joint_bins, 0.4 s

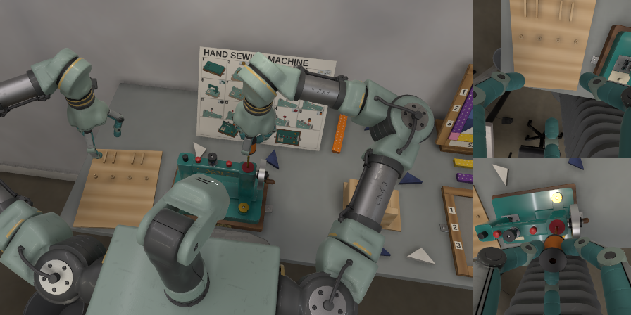R joints 106 25 -77 114 -117 120 -1, 420 -53 314, 12 8 -99, -61 -78 -13, 24, tips 0 -19 146, 18 10 146, -18 10 146. L joints 125 62 -114 117 -108 109 -33, 410 333 255, 0 0 -100, 66 -75 0, 70, tips 0 43 146, 37 -22 146, -37 -22 146. Torso joints 412. Base. Camera -129 -91 1047, 56 7 -83, 14 -99 1

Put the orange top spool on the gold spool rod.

122 128 126 132 124 124 133 16 128 128 128 128 128 128 128 128 128 128 128 128 128 128 128 128 126 128 128 128 128 128 128 128 128 128 128 128 128 128
